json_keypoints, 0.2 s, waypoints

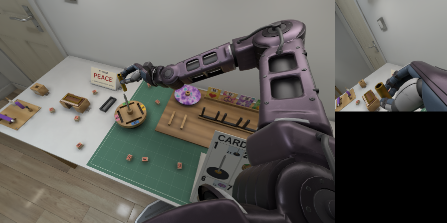R 568 -70 1048, 22 88 -42, 97 -23 2, 10, tips 14 26 104, 21 49 105, 6 48 105, -9 36 47, -18 35 43. Base. Head -26 54. Camera 117 -34 1426, 53 -26 -81, -44 -90 0
{"arm": {"points": [541.8, -175.6, 1099.2, 553.3, -66.6, 1048.1, 582.1, -73.5, 1048.6], "thumb": [13.6, 26.1, 103.9], "index": [20.5, 48.8, 105.3], "middle": [6.0, 47.8, 104.9], "ring": [-8.6, 35.6, 47.2], "little": [-18.1, 34.7, 43.2]}, "base": [0.0, 0.0, 0.000], "head": [-0.451, 0.940]}

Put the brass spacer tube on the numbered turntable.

{"arm": {"points": [542.1, -168.2, 1085.2, 562.9, -59.8, 1037.2, 582.1, -65.3, 1037.2], "thumb": [15.9, 43.5, 97.7], "index": [18.4, 39.1, 101.4], "middle": [4.2, 38.7, 100.2], "ring": [-7.9, 34.0, 48.3], "little": [-17.8, 34.7, 43.2]}, "base": [-0.1, -0.1, 0.000], "head": [-0.449, 0.939]}
